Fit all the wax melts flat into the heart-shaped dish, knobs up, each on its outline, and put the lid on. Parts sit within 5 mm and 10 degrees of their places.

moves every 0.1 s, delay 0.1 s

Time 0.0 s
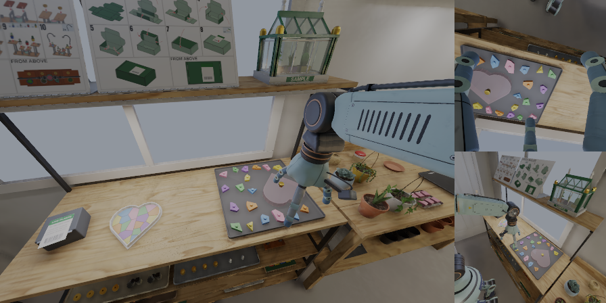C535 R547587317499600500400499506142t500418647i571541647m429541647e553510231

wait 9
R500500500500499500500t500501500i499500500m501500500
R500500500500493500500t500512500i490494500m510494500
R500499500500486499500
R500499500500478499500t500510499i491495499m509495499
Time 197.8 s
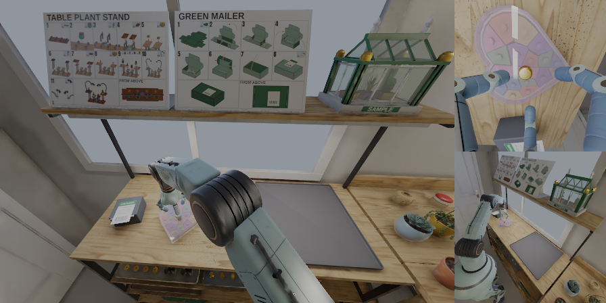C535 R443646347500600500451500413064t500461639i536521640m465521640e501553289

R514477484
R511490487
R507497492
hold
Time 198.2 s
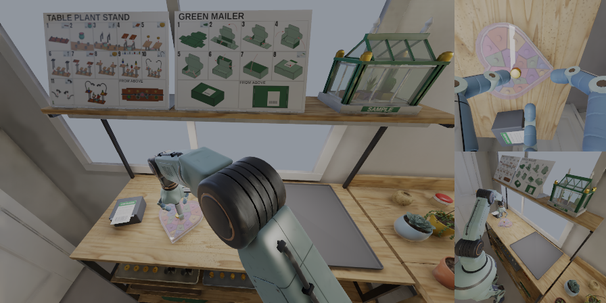C535 R448640342500600500451500413060t500462640i534519640m467519640e505544285

hold
R500500500
hold
hold
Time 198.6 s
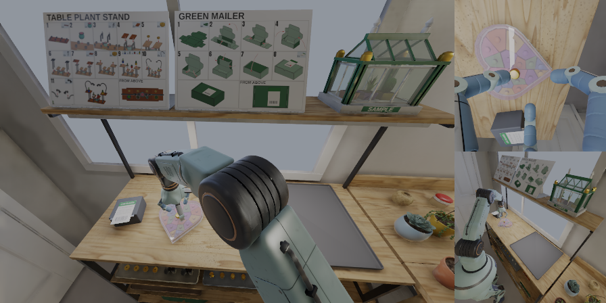C535 R448640341500600500451500413060t500462640i534519640m467519640e505544285

hold
hold
hold
hold
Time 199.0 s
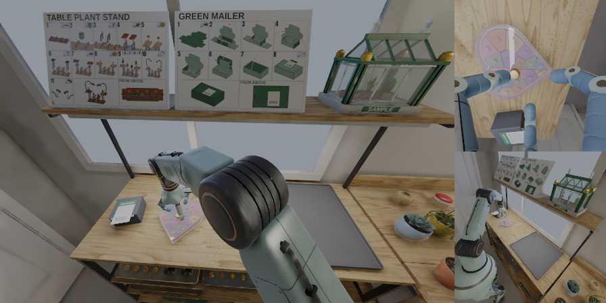C535 R448640341500600500451500413060t500462640i534519640m467519640e505544285

done
